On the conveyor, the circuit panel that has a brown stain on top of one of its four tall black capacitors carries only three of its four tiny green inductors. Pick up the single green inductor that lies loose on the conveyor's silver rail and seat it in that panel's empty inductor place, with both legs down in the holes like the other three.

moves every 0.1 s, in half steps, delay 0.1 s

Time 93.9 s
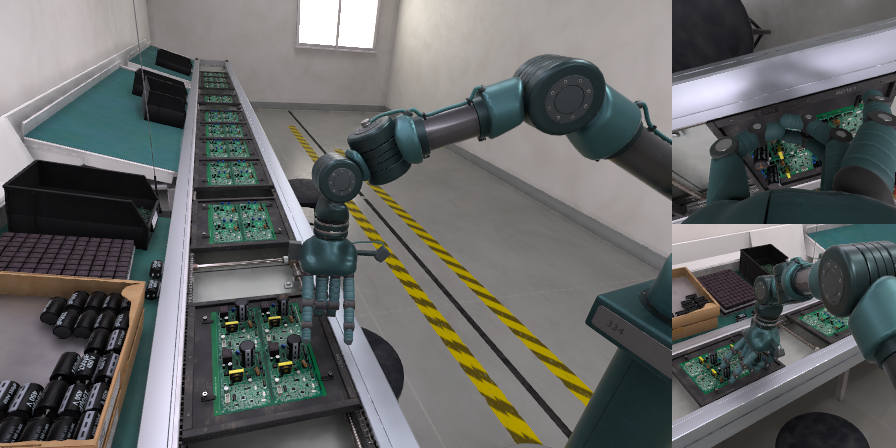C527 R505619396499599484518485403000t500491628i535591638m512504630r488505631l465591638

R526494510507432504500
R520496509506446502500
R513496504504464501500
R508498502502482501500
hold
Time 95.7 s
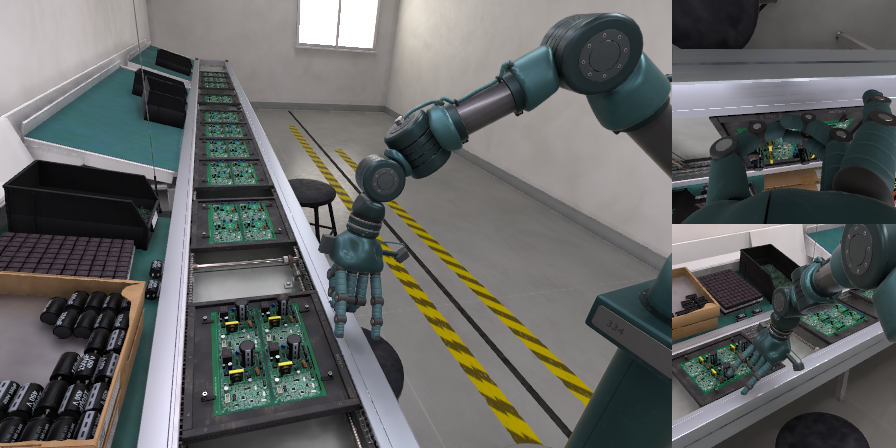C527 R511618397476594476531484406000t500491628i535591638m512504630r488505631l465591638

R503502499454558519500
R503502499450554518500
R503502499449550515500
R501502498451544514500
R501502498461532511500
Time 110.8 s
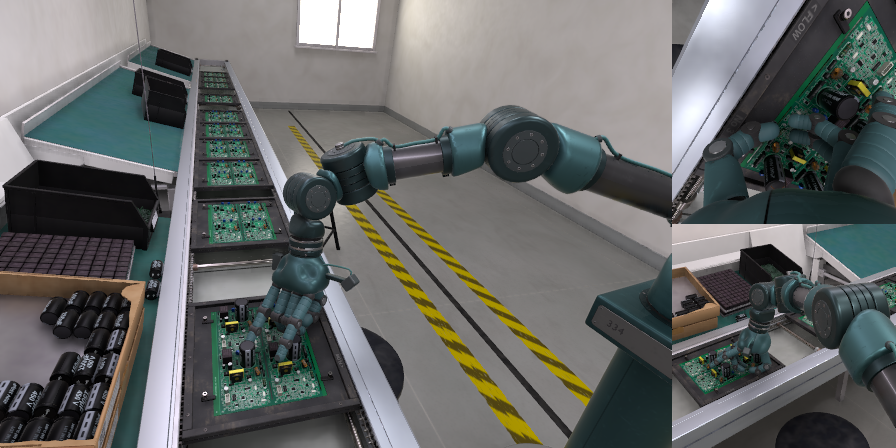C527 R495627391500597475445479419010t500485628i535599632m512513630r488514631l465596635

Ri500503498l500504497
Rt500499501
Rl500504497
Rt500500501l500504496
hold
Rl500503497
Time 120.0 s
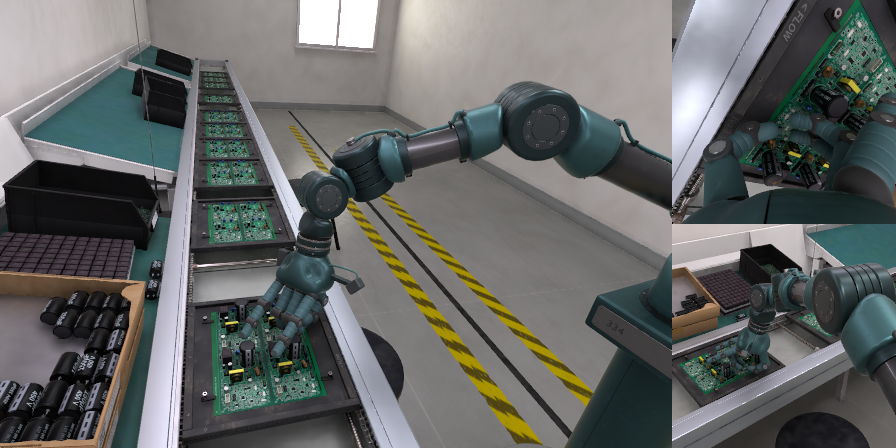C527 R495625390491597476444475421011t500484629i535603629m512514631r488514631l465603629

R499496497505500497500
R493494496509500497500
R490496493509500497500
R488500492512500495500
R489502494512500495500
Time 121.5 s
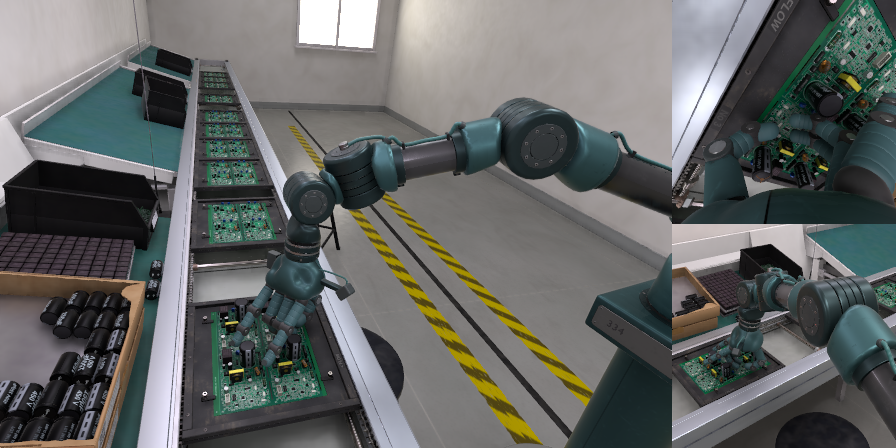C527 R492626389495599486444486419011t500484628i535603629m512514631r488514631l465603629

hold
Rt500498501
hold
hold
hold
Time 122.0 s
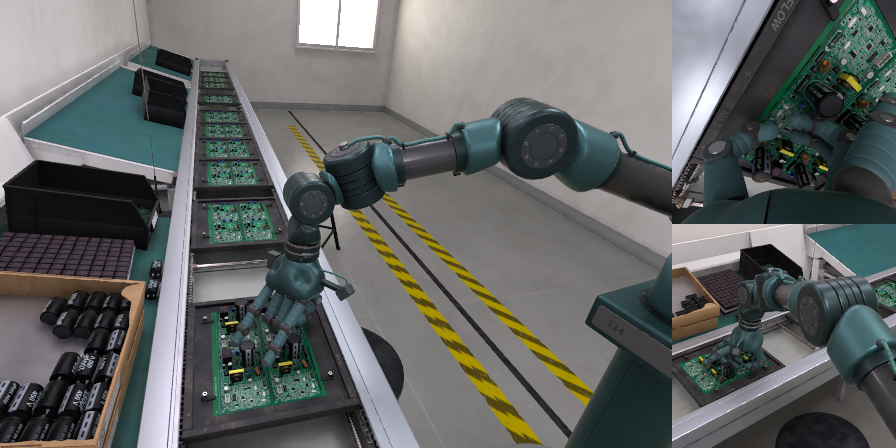C527 R492626389495599486444486419011t500484627i535603629m512514631r488514631l465603629

R502502501t500498502
hold
hold
R502502501
Rt500498502
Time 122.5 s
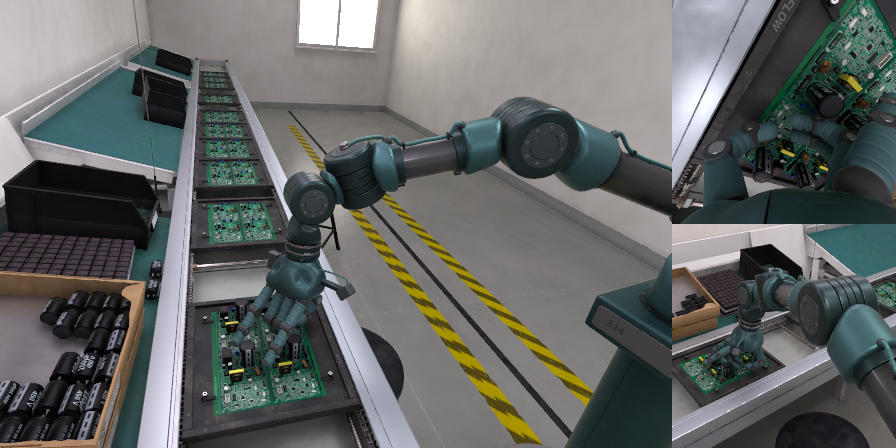C527 R492626389495599486444486419012t500484628i535603629m512514631r488514631l465603629

R502504501
R502504501
hold
hold
Rt500497503
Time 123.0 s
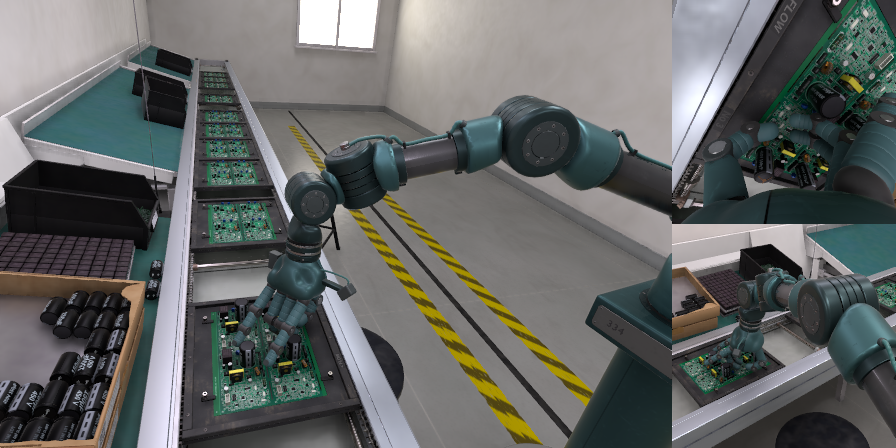C527 R492626389495599486444485419011t500484628i535603629m512514631r488514631l465603629

hold
hold
R500500500
R500496500
R502494501498500499500t500497503
R504494501496500499500
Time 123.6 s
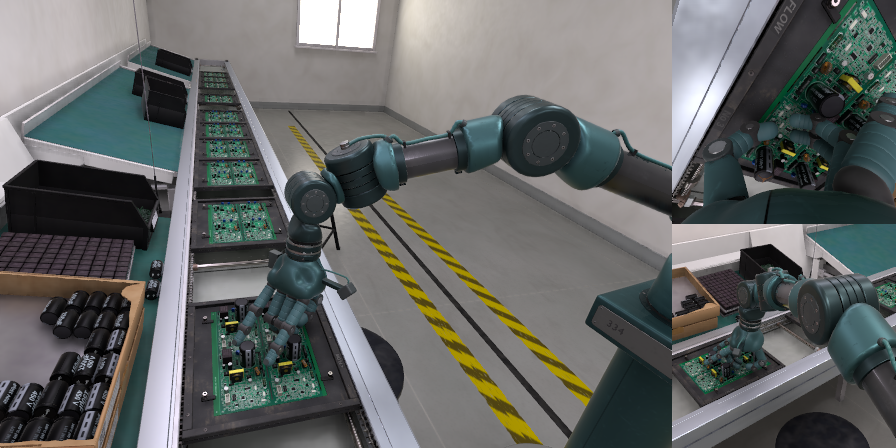C527 R493625389495599486444485419013t500483630i535603629m512514631r488514631l465603629

R504496506490500497500
R506498506487500494500t500501499
R508500509485500493500t500502498
R508504507485498493500
R506506506487498494500
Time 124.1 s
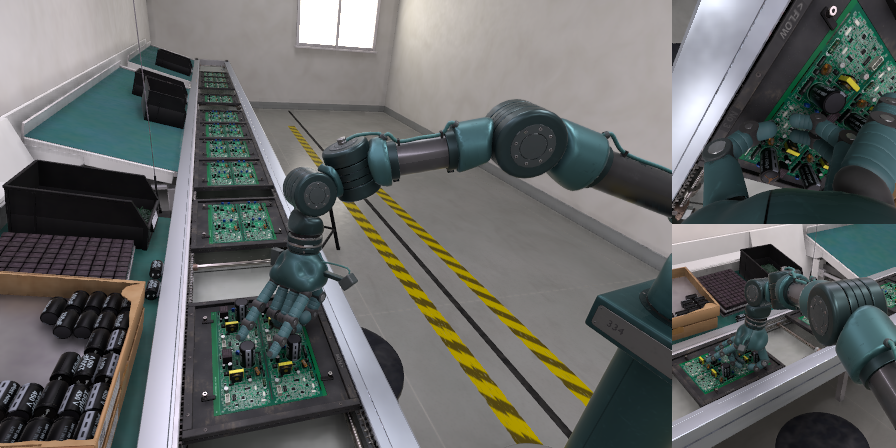C527 R494625390499597477443481420013t500483630i535603629m512514631r488514631l465603629

R504508506
R501510503497500497500
R500508500
R502508501
R502504501
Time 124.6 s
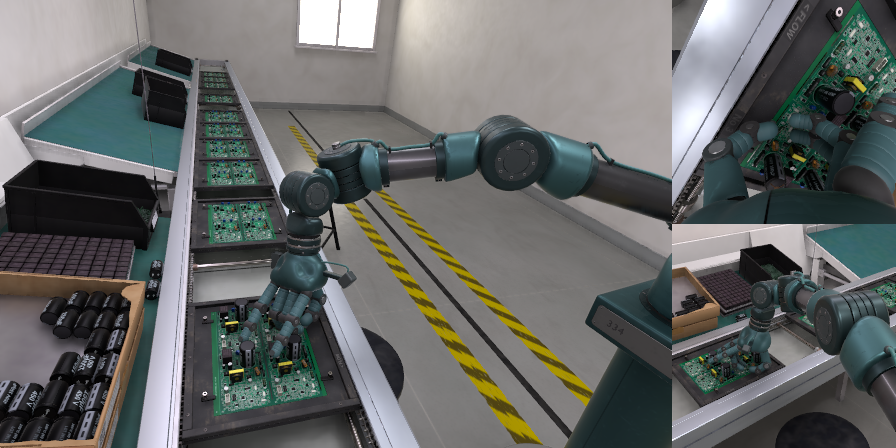C527 R495627391502596473443479421012t500483629i535603629m512514631r488514631l465603629

hold
R500502500
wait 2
Rt500503500m500496500r500497500
Rt500505500m500495500r500495500
Rm500495500
Rt500505500m500495500r500495500
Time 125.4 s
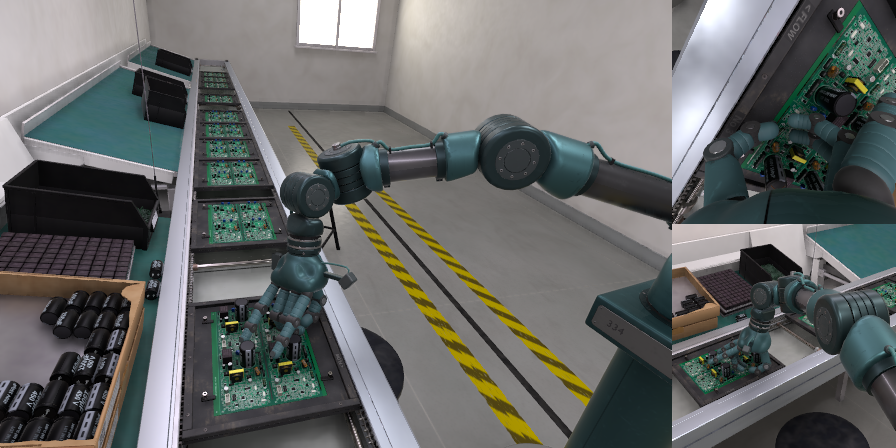C527 R495627391502596473443479421008t500485629i535603629m512511631r488512631l465603629

Rt500504500m500495500r500495500
Rt500504500m500495500r500495500
R498500499t500504500r500496500
R498500499501500503500t500500499m500499499r500499499
R500500500503500505500t500502498i500498502m500499499r500499499l500497503
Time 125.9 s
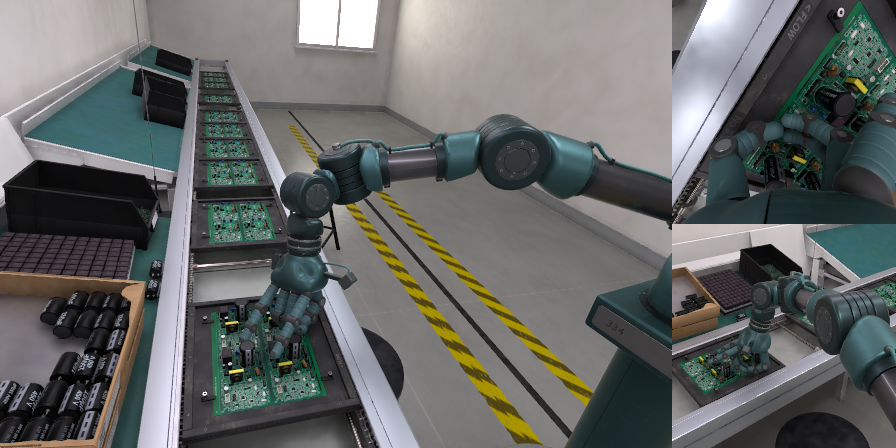C527 R495627391502596473443479421000t500491629i535603629m512504631r488506631l465603629

R501498498504500506500i500496503m500499499l500495505
R503498499505500504500i500495504m500498499r500498499l500494505
R500498500503496503500i500496503
R500498500501494503500i500494504
R500500500500492500500i500494504l500501499
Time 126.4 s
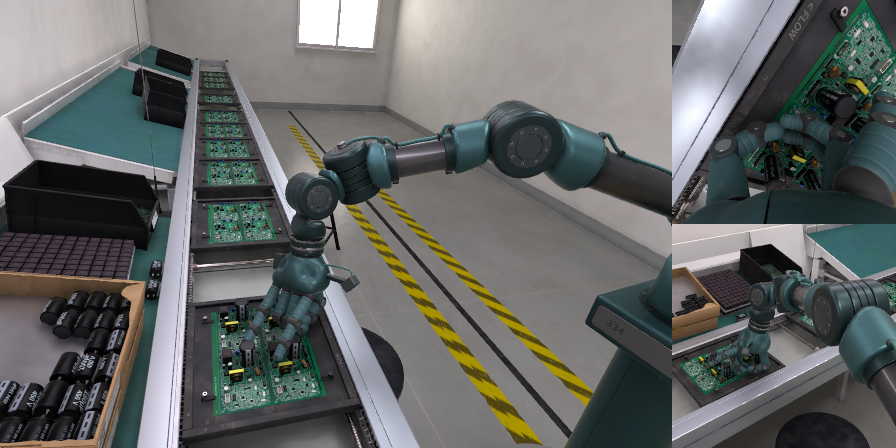C527 R495627391499597475445479419000t500491628i535598633m512503630r488505630l465594636

R500500500500498500500i500494504
R500502500500506500500
R498500499500510500500
R498500499500512500500
hold
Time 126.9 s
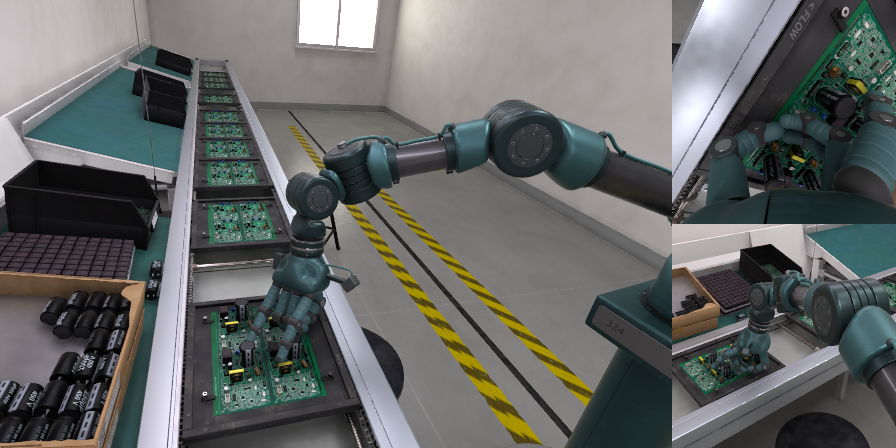C527 R495627391498597475443479421000t500491628i535591637m512503630r488505630l465593637

R500500500500498500500
R502502501500490500500
R502502501500488500500
R502500501
R500500500500502500500
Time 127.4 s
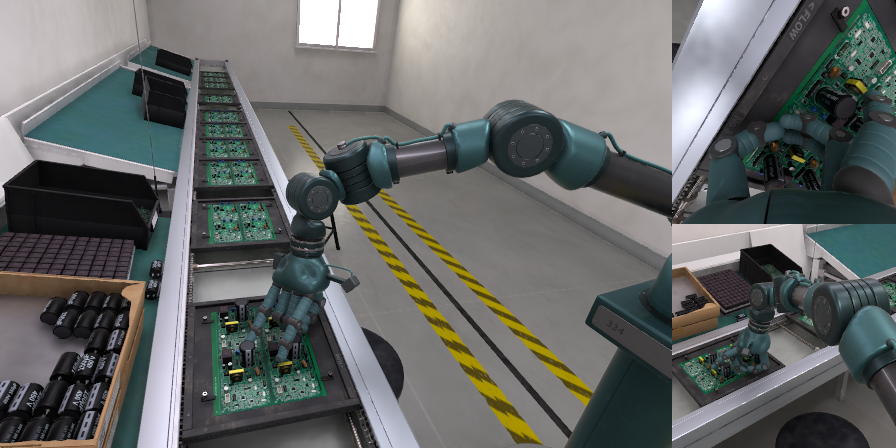C527 R495627391499597475446479419000t500491628i535591638m512503630r488505630l465593637

R498500499500510500500
R496500499500514500500
hold
R502500501500498500500
R502500501501492498500
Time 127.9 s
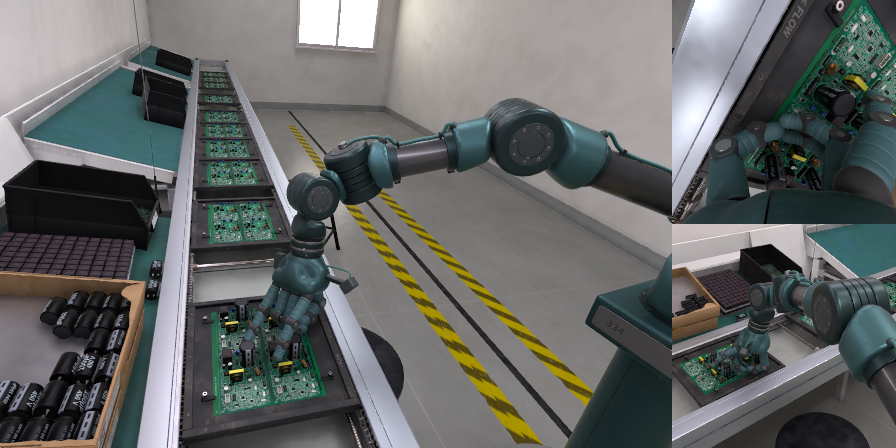C527 R494627391497597476441479422000t500491628i535591638m512503630r488505630l465593637

R502502501499494497500
R500502500497498495500
R500500500497500495500
R502502501499500496500
hold
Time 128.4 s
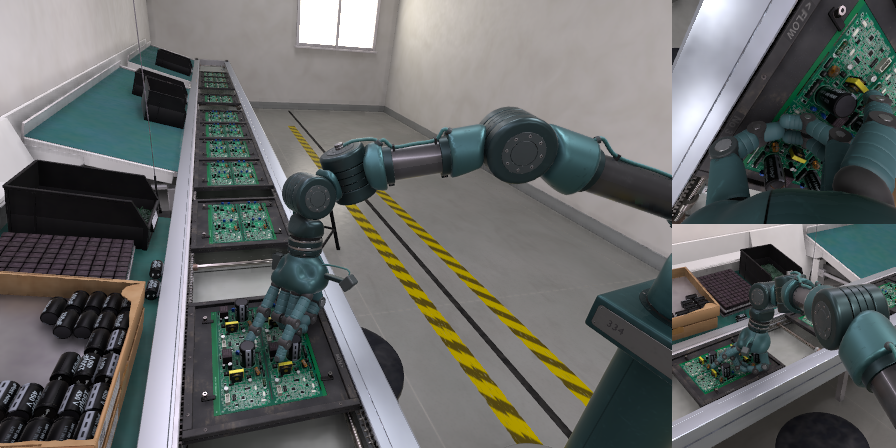C527 R495627391501597475443480421000t500491628i535591638m512503630r488505630l465593637

hold
hold
R500500500t500501500r500499500l500502499
Rt500499500m500499500r500499500l500501500
Rm500501500r500501500
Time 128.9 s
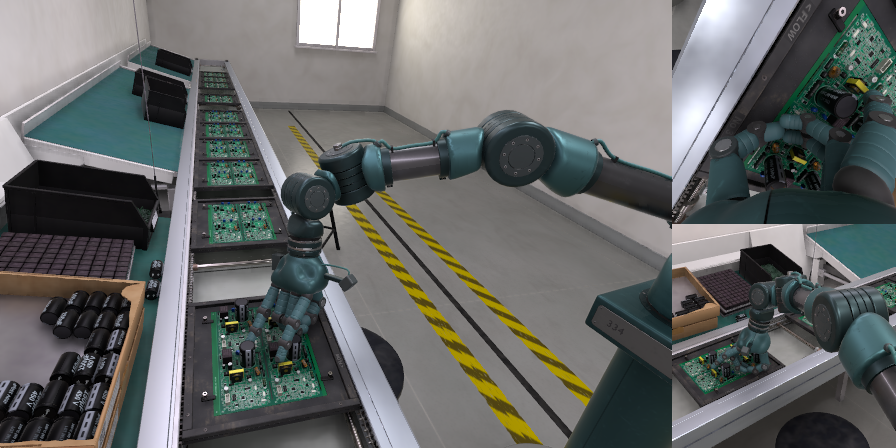C527 R495627391501597475443480421000t500491628i535591638m512503630r488505630l465593637

hold
Rt500498500m500502500r500502500
Rt500498500m500502500r500502500
Rt500494500i500501500m500506500r500506500
Rt500494500i500506496m500509500r500507500l500506496
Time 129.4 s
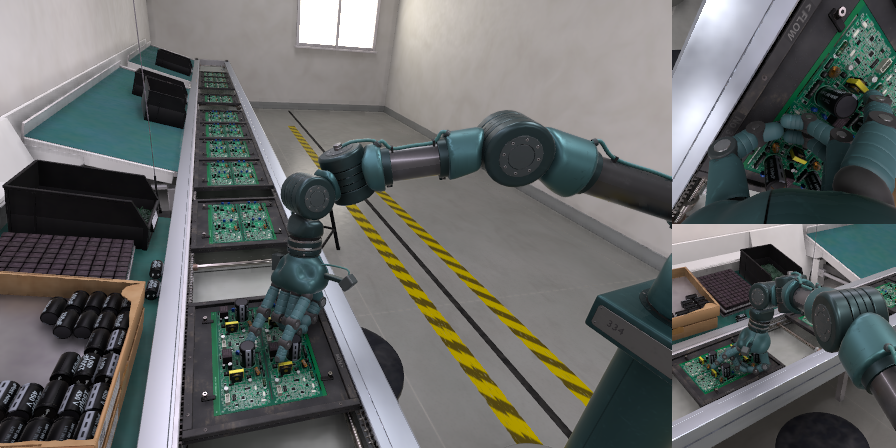C527 R495627391501597475443480421000t500489628i535591638m512505630r488507630l465592638

Rt500495500i500508494l500508494
Ri500508494m500506501l500508493
Ri500506495l500506494
R500498500i500504497l500504496
hold
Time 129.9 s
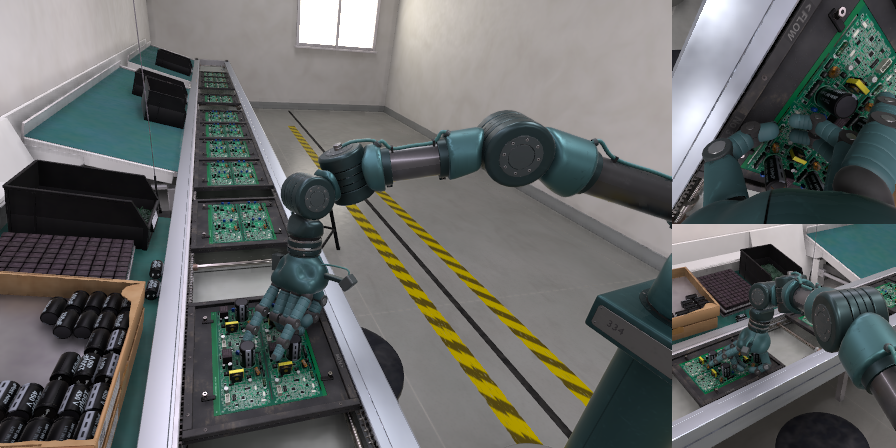C527 R495627391501597475443480421011t500484628i535601631m512514630r488514630l465599632

Ri500503497
Ri500502498
R498498499
Ri500502498
hold
Ri500503497
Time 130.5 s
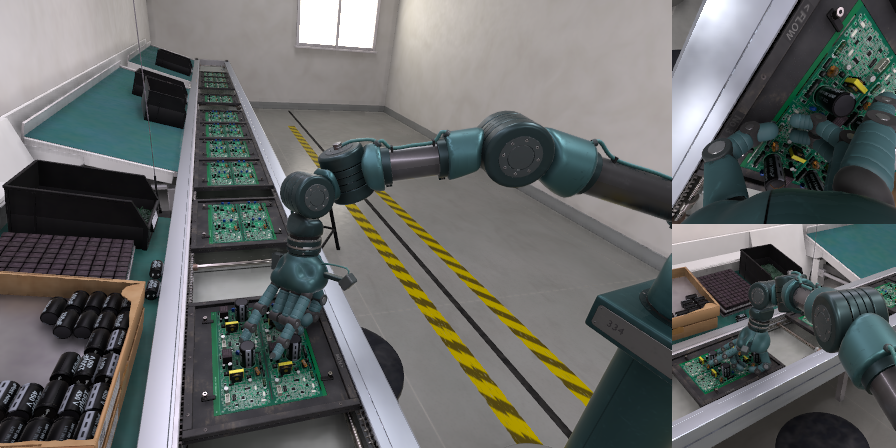C527 R495627391501597475443480421012t500484628i535601631m512514631r488514630l465602629

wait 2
R500496500
R502492501
R503480503500500506500
R505468504500502513500
R511456506503510518500
R517456507502520520500
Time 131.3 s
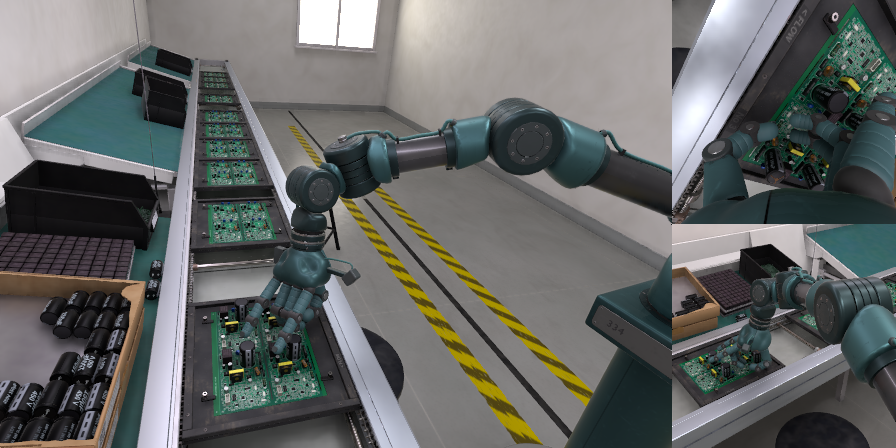C527 R495622391496597474443477421012t500484628i535600631m512514631r488514630l465602629

R520464509502540513500
R520478511498558506500
R520488509494572498500
R520492511491578495500
R520494509489580496500
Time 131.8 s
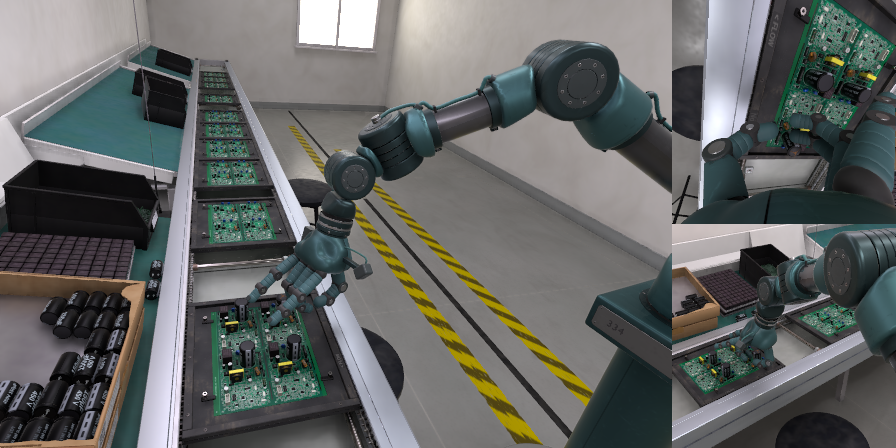C527 R500616393479596479416472454012t500484628i535600631m512514631r488514630l465602629

R520494509489582496500
R521494507486580498500
R520496509484580499500
R520496509481576500500
R518496508483570501500
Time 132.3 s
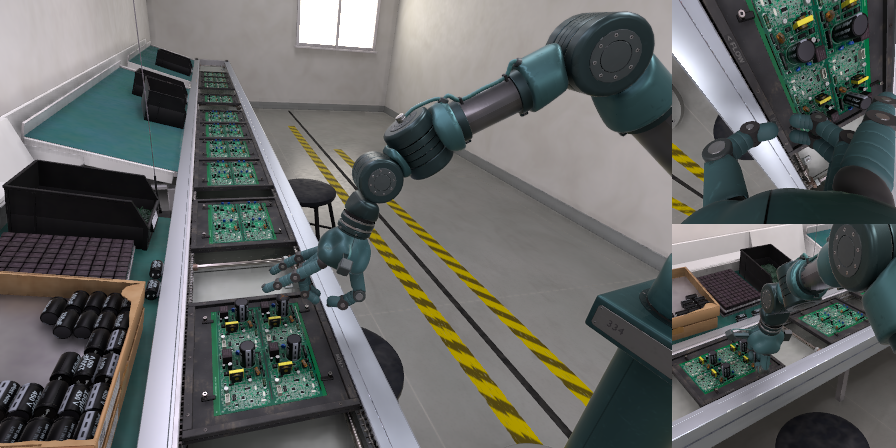C527 R504614396470594485405472516012t500484628i535600631m512514631r488514630l465602629

R513496506487554500500
R510498503490536499500
R504498501494518500500
hold
hold
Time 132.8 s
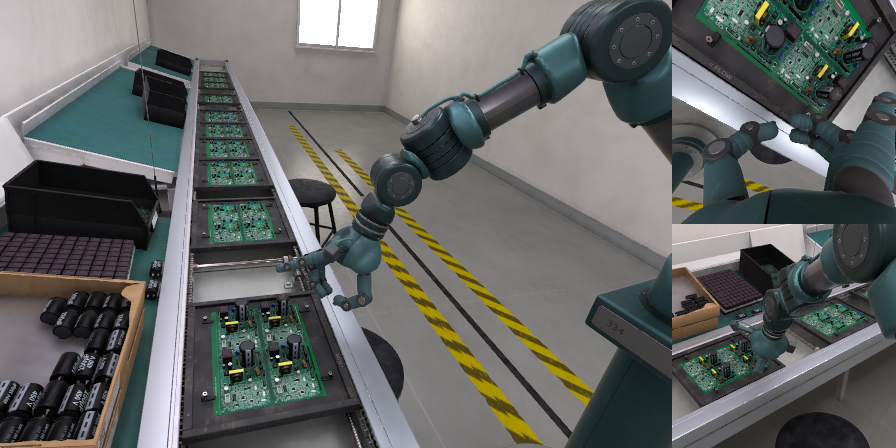C527 R507613397464593489421476556012t500484628i535600631m512514631r488514630l465602629

hold
hold
hold
hold
hold
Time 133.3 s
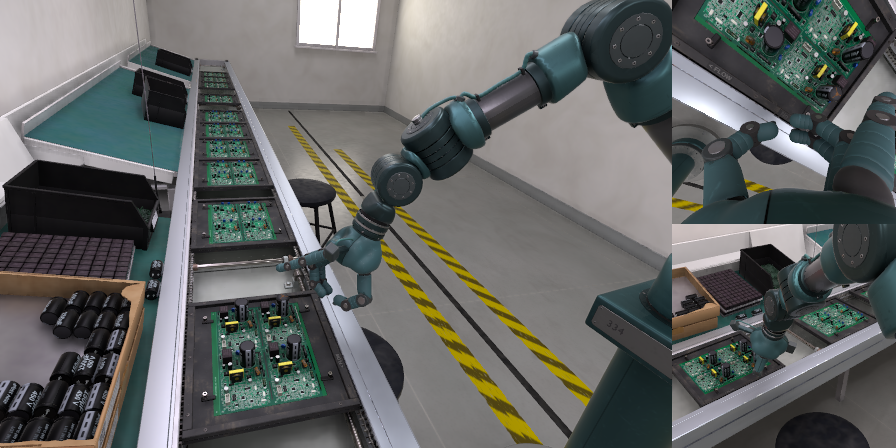C527 R507613397464593489421476556012t500484628i535600631m512514631r488514630l465602629

hold
hold
hold
hold
hold
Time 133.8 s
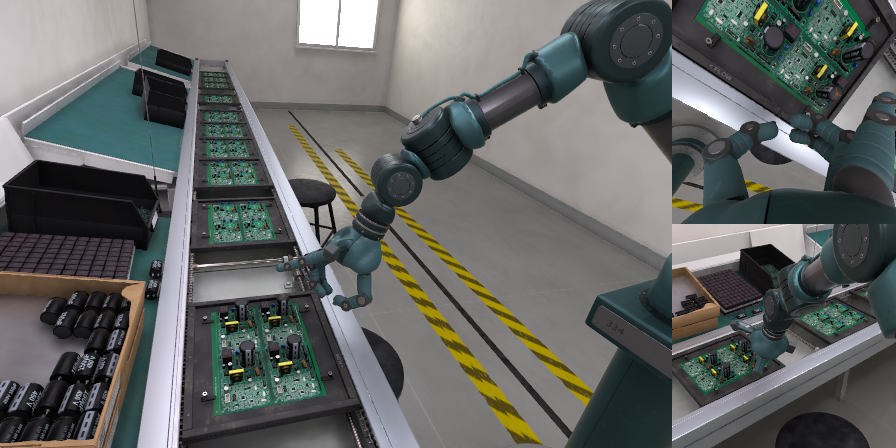C527 R507613397464593489421476556012t500484628i535600631m512514631r488514630l465602629

done
